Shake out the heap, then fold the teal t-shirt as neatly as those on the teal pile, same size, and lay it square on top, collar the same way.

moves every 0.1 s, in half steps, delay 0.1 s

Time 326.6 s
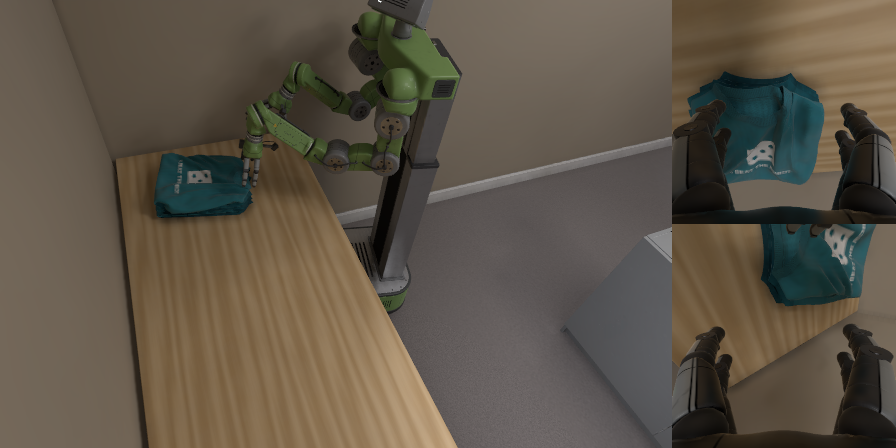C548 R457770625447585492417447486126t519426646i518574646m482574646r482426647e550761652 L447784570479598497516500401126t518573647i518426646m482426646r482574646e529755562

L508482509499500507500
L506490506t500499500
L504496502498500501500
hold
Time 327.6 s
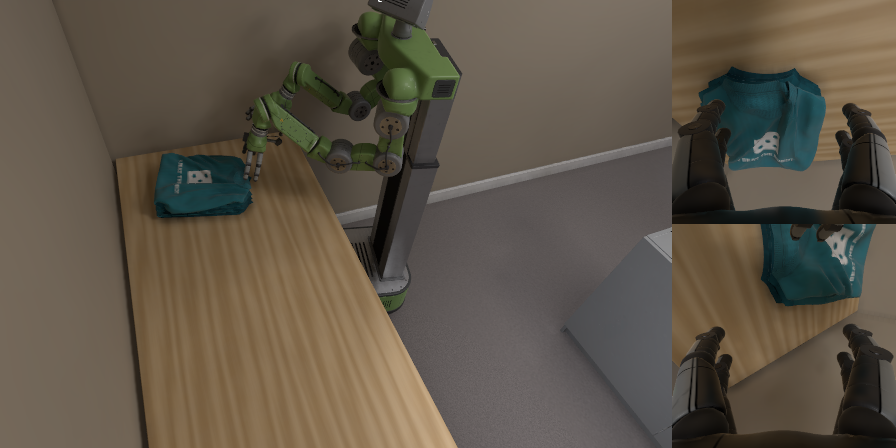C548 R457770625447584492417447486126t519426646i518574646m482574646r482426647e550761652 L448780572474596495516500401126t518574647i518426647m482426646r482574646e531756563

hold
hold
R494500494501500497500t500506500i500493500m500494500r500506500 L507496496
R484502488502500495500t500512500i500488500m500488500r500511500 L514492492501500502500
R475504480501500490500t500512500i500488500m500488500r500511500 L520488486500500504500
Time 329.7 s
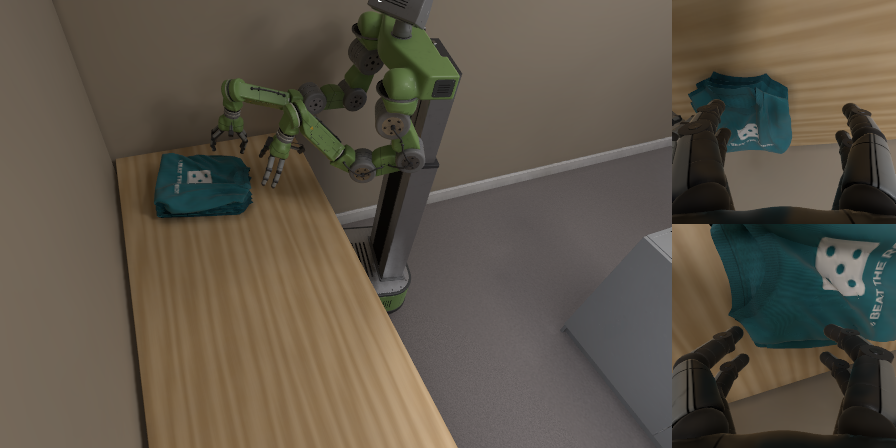C548 R422785601484599497403484484090t519447647i518553647m482552647r482448647e501742632 L467770555461592494516500401126t518574647i518426647m482426646r482574646e552760557

R472536483501500490500 L513498490498500505500
R483538491501500493500 L509498495
R491542496500500496500
R496546500
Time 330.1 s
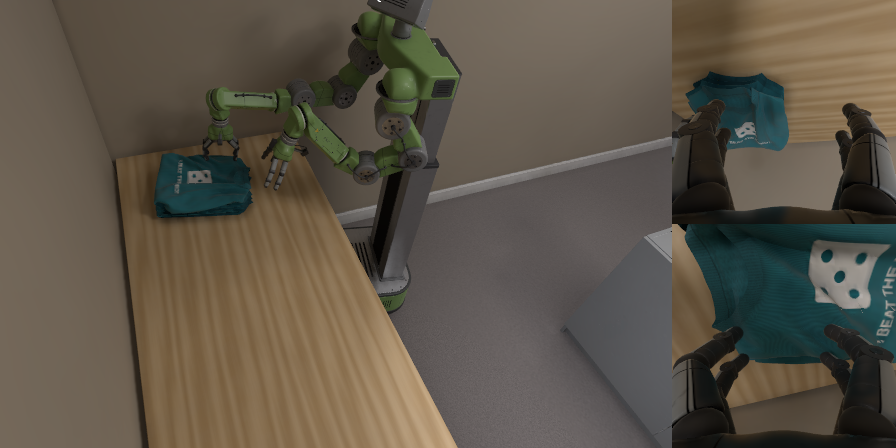C548 R416793597493600499402493484090t519447647i518553647m482552647r482448647e492737628 L469770553458591494516500401126t518574647i518426647m482426646r482574646e555762556

R497546502 L504498502
R499538503
R501526502
R503514501
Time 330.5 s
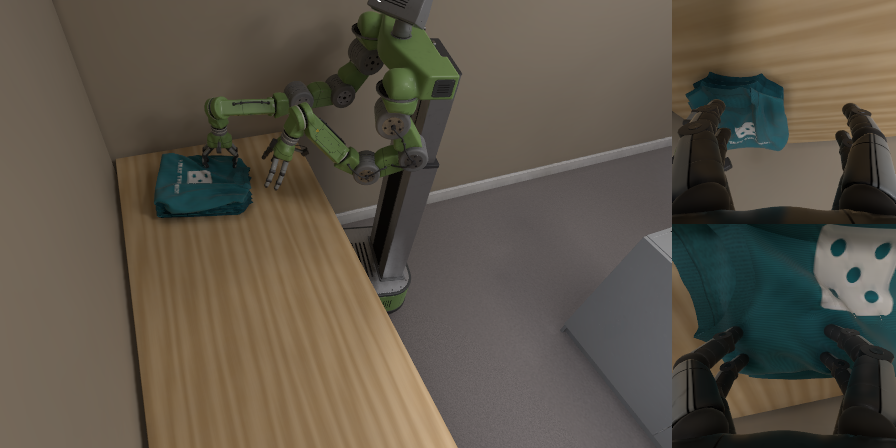C548 R415802597494600499402494484090t519447647i518553647m482552647r482448647e490740627 L469770553459591493516500401126t518574647i518426647m482426646r482574646e555761556

hold
Rr500499500
hold
hold
hold
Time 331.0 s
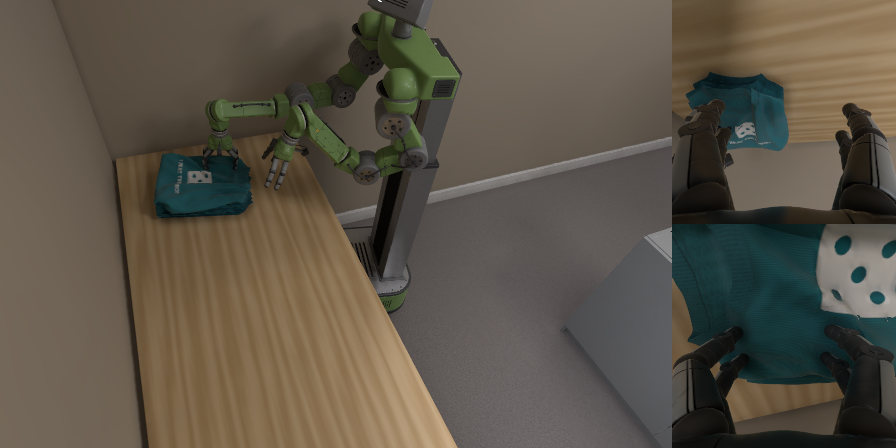C548 R415804597493600499402493484090t519447647i518553647m482553647r482448647e491741628 L469770553459591493516500401126t518574647i518426647m482426646r482574646e555761556

Rm500501499
L501500502
hold
Rr500498500
Ri500499500
hold
Rm500500501
R502500503
R501500506
R500500509
R500500512
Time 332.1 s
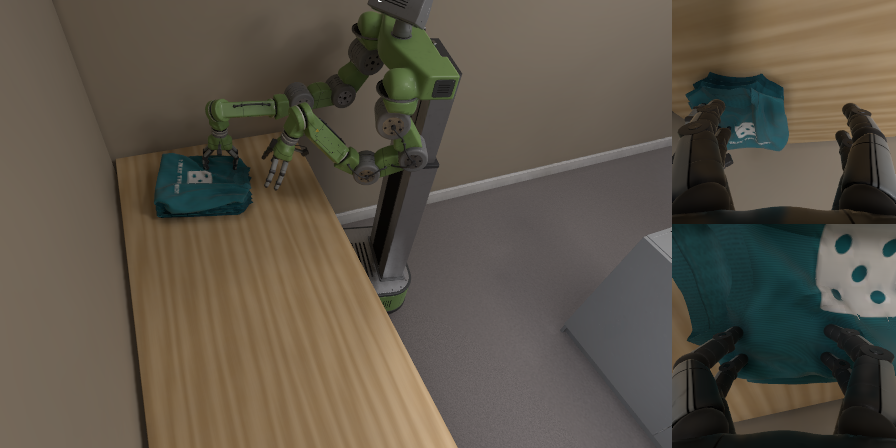C548 R415804598493600499402493484090t519447647i518553647m482553647r482446647e491741628 L469770553459591493516500401126t518574647i518426647m482426646r482574646e555761556

R498500513
R499500514r500501500
R499500514
R500502512i500501500
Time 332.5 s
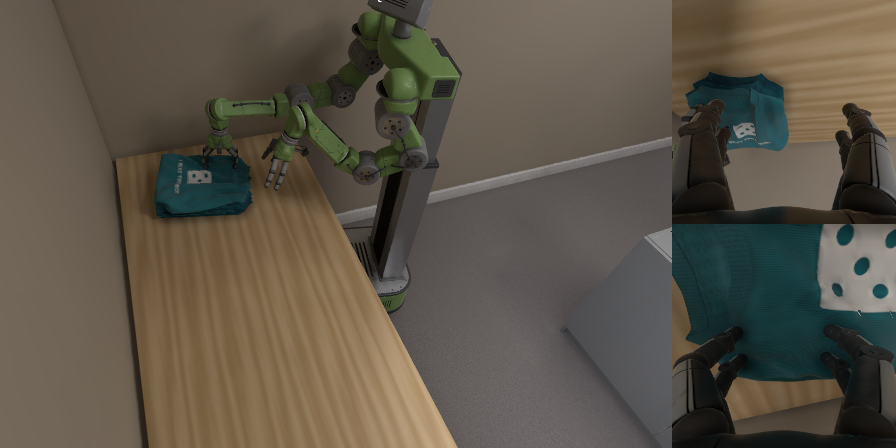C548 R414804600493600499402493484090t519447647i518552647m482553647r482446647e490741629 L469770553459591493516500401126t518574647i518426647m482426646r482574646e555761556

R500500512
R500500512r500501500
hold
R501502506
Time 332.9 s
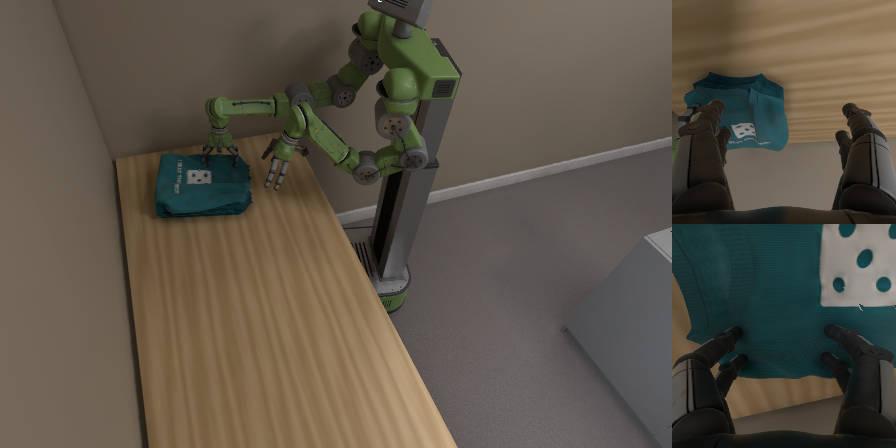C548 R414804602493600499402493484090t519447647i518553647m482553647r482446647e490741630 L469770553459591493516500401126t518574647i518426647m482426646r482574646e555761556

Rm500499500r500501500
hold
hold
Rr500501500
Rt499501500
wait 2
Rm500499499
R501498502t500498500i500502500m500502499r500499500
R501490502t500491500i500509500m500509500r500492501e497502499 Le497498499
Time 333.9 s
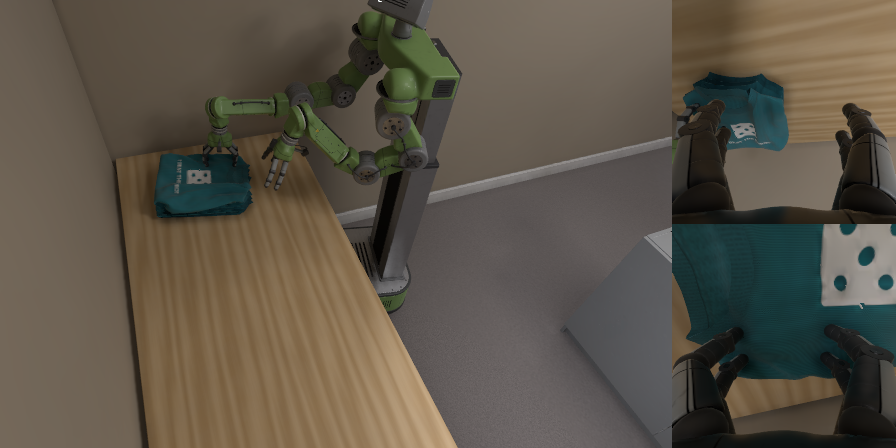C548 R414804602493600499402493484090t518447646i518553647m482553647r482447646e490742630 L469770553459591493516500401126t518574647i518426647m482426646r482574646e555761556

R502480503t500484500i500516500m500516500r500485501
R504466502499498503500t501483500i500518499m500522499r500479499
R504452502500498504500t501487500i500513499m500516499r500486499
R505446502500500504500t500495500i500506500m500506500r500494500
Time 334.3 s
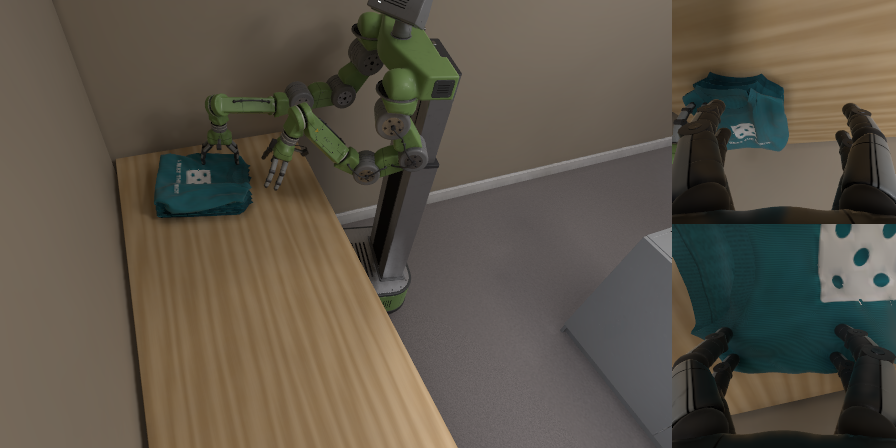C548 R414800603493600499402492483120t518432647i518568647m482569646r482432647e491742630 L469770553459591493516500401126t518574647i518426647m482426646r482574646e555761556

R508446502499500507500t500498500m500499501
R515450503499500510500m500497501
R524452505497500511500r500501500
R535452505497500511500
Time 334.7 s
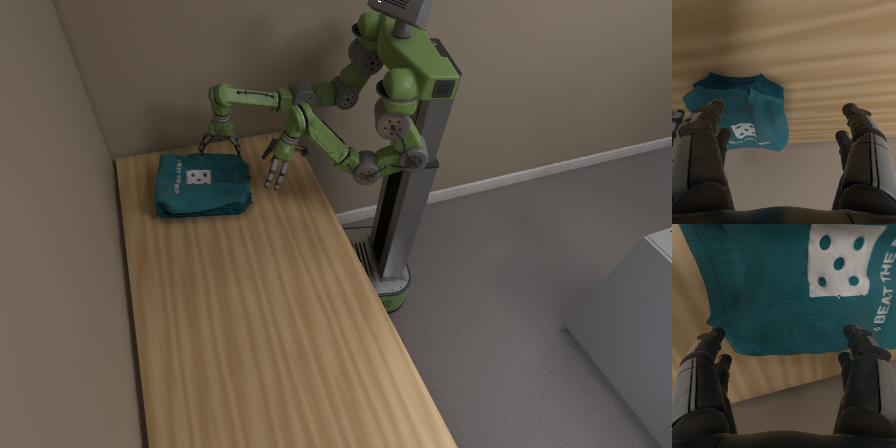C548 R415790603487599498402487483126t518426647i518574647m482575646r482425647e495740631 L469770553459591493516500401126t518574647i518426647m482426646r482574646e555761556

R543454508498500513500
R551458508498500513500
R555462508498500513500
R557466507498500513500
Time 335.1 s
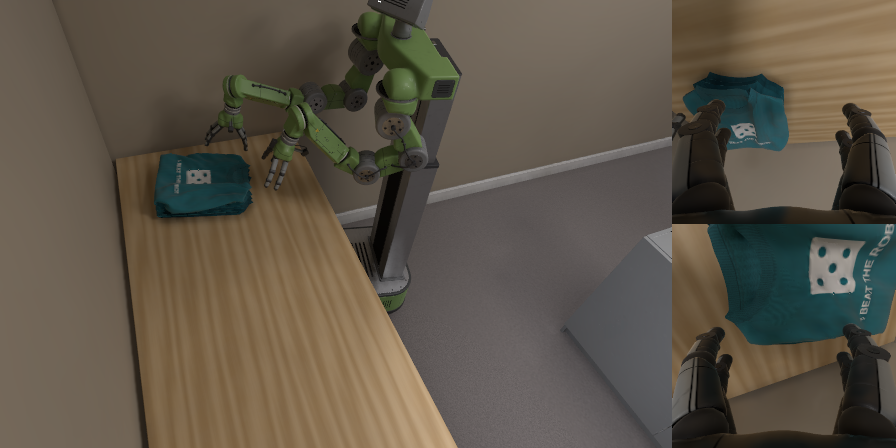C548 R423780604477597496404477483126t518425647i518574647m482574647r482426647e505743634 L469770553459591493516500401126t518574647i518426647m482426646r482574646e555761556

R555470508498500513500
R555474508498500513500
R553478509498500513500
R554480511498500513500
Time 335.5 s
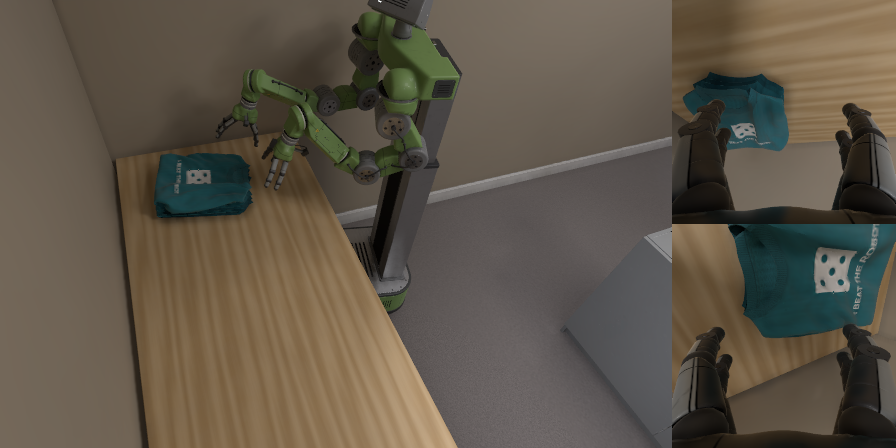C548 R433774606467594494407467484126t518425647i518574647m482574647r482426647e518748638 L469770553459591494516500401126t518574647i518426647m482426646r482574646e555761556

R556480510498500513500
R558482509499500514500
R559484510499500514500
R557488511498500513500
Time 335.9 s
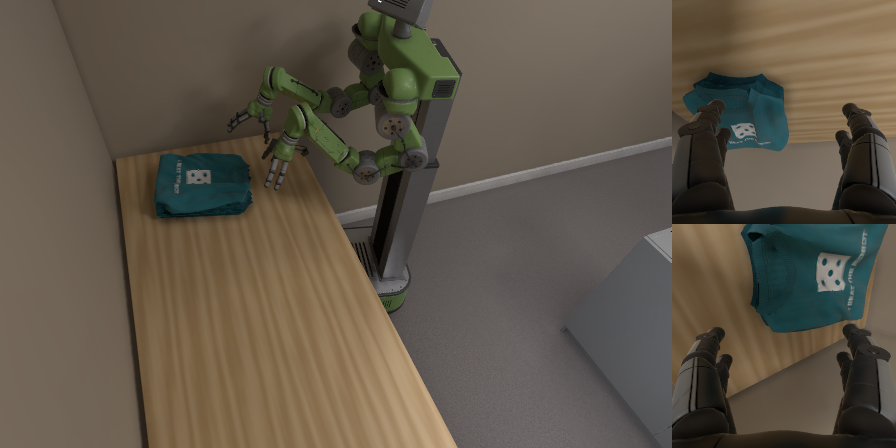C548 R444769607457590493411457485126t518425647i518574647m482574647r482426647e530752642 L469770553459591494516500401126t518574647i518426647m482426646r482574646e555761556

R554492511497500511500
R543496508499500510500
R531498506499500507500
R517498502
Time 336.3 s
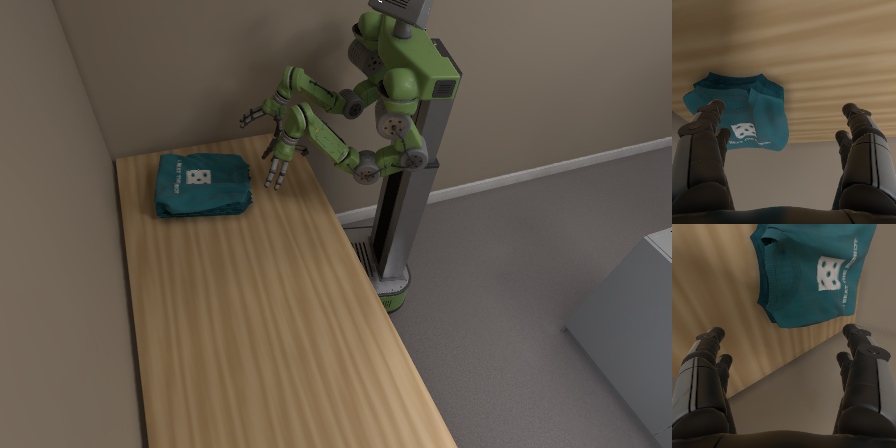C548 R455767609449586492416449485126t518425647i518574647m482574647r482426647e542756647 L469770553459591493516500401126t518574647i518426647m482426646r482574646e555761556

hold
R503500501
hold
hold
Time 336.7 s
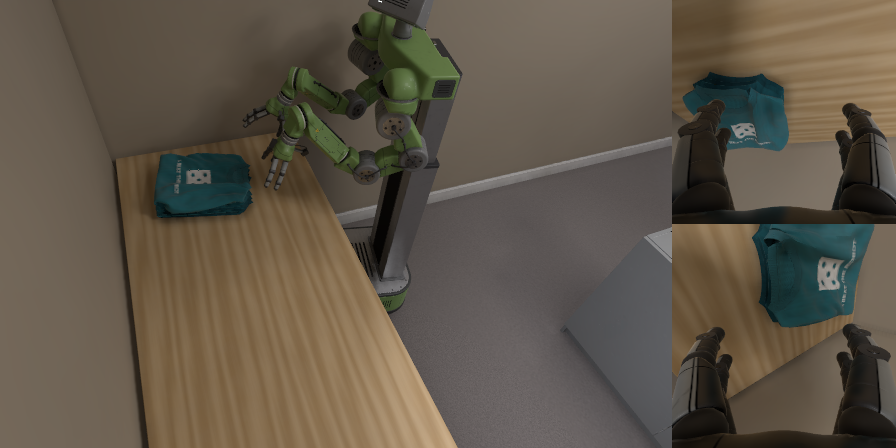C548 R457767610448585491416447485126t518425647i518574647m482574647r482426647e544757648 L469770553459591493516500401126t518574647i518426647m482426646r482574646e555761556

hold
hold
hold
hold
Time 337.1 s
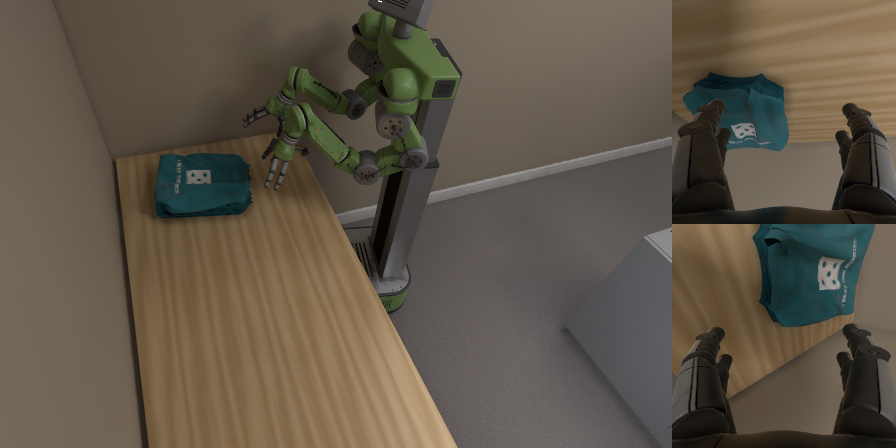C548 R457767610448585491416448485126t518425647i518574647m482574647r482426647e544757648 L469770553459591493516500401126t518574647i518426647m482426646r482574646e555761556

hold
hold
hold
